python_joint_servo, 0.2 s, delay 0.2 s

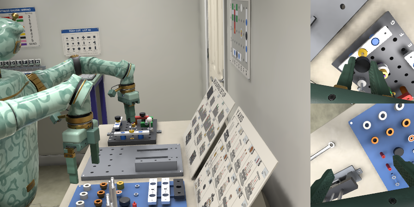R joints 124 53 -100 114 144 -113 107, 447 -239 167, -1 0 -100, 17 99 0, 110. L joints 132 77 -120 112 128 -105 106, 435 407 95, 3 0 -100, -64 76 -2, 26. Torso joints 271. Base. Camera 785 -1147 599, -15 95 -27, 99 14 -6
right.servo_j([2.162, 0.924, -1.742, 1.984, 2.516, -1.981, 1.870])
right.gripper.move(0.110)
left.servo_j([2.304, 1.349, -2.102, 1.963, 2.235, -1.825, 1.857])
left.gripper.move(0.026)
torso.move(0.271)
base.move(0.000, 0.000, 0.000)

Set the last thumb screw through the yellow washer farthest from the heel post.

left.servo_j([2.238, 1.350, -2.110, 1.968, 2.156, -1.741, 1.825])
left.gripper.move(0.000)
